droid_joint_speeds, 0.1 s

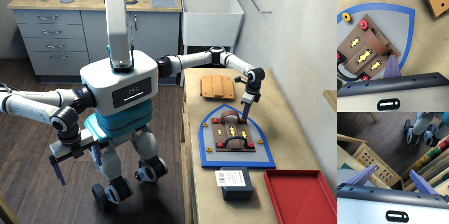R joints -9 123 27 109 -54 93 -149, 359 -360 1005, 0 0 -100, 0 100 0, 128. L joints 98 76 -88 90 -88 100 -146, 436 486 871, 0 0 -100, -34 94 0, 0. Torso joints 241. Base. Camera 1015 -493 1829, -58 47 -66, 61 79 2

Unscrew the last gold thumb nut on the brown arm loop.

[0.00, 0.00, 0.00, 0.00, 0.00, 0.00, 0.00, 0.00, -0.08, -0.01, 0.10, -0.01, -0.02, 0.03, 2.26, 1.00, -0.001, 0.000, 0.000, 0.00]
